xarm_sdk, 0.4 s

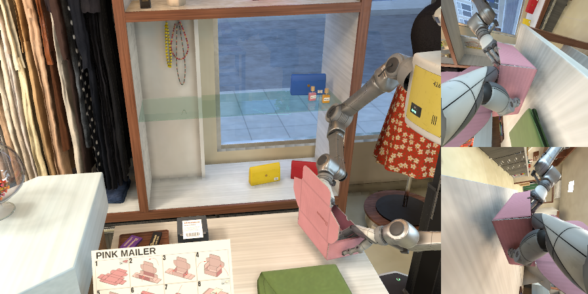R 519 -46 73, 70 18 -69, -13 98 12, 4, tips 17 42 132, 25 62 135, 7 63 135, -12 65 131. L 510 191 72, 68 -7 -73, 3 100 -8, 3, tips 19 -50 131, 25 -69 135, 6 -70 135, -12 -70 131. Base. Camera 1206 1276 1118, -20 -87 -45, -97 24 -3
right.set_servo_cartesian([518.7, -46.1, 73.2, 169.7, 45.7, -179.7])
right.set_gripper_position(35)
right.move_thumb(17.4, 42.4, 132.1)
right.move_index(24.7, 62.4, 134.6)
right.move_middle(7.2, 63.4, 135.3)
right.move_ring(-11.8, 65.0, 131.2)
left.set_servo_cartesian([510.4, 191.3, 72.5, -173.9, 42.8, -177.3])
left.set_gripper_position(24)
left.move_thumb(18.8, -50.4, 130.8)
left.move_index(24.8, -69.4, 134.7)
left.move_middle(6.5, -69.7, 134.9)
left.move_ring(-11.5, -70.2, 131.2)
base.move(0.0, 0.0, 0.0)

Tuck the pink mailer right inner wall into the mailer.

right.set_servo_cartesian([519.3, -45.1, 72.7, 169.4, 45.8, -179.9])
right.set_gripper_position(5)
right.move_thumb(18.5, 57.9, 125.7)
right.move_index(23.4, 53.6, 130.5)
right.move_middle(5.9, 57.8, 132.3)
right.move_ring(-11.7, 62.1, 130.2)
left.set_servo_cartesian([511.9, 191.9, 71.4, -173.8, 42.6, -176.9])
left.set_gripper_position(0)
left.move_thumb(21.8, -81.4, 110.8)
left.move_index(22.5, -49.6, 127.2)
left.move_middle(5.8, -58.9, 130.1)
left.move_ring(-11.5, -65.5, 130.2)
base.move(-0.9, -101.6, 10.0)
